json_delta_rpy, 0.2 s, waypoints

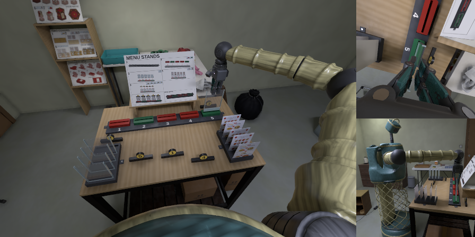R 776 -487 170, 0 0 -100, 99 -16 0, 7. Base. Head -19 44. Camera 128 -28 672, 68 -23 -69, -32 -95 0

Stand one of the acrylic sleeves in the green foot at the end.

{"arm": {"position": {"x": -1.9, "y": 0.6, "z": -16.0}, "rotation": {"roll": 0.2, "pitch": -0.4, "yaw": 0.1}, "grip": 0.00}}
